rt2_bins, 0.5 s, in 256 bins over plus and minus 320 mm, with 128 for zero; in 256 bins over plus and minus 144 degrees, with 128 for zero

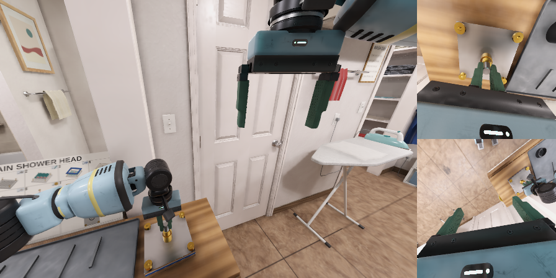R 419 -106 487, 0 0 -100, 0 100 0, 110. L 510 160 96, 0 0 -100, -34 94 0, 16. Base. Camera 181 3 544, 93 3 -36, 3 -100 0

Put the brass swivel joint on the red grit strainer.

0 128 128 128 128 128 128 0 128 128 127 128 128 128 195 128 128 128
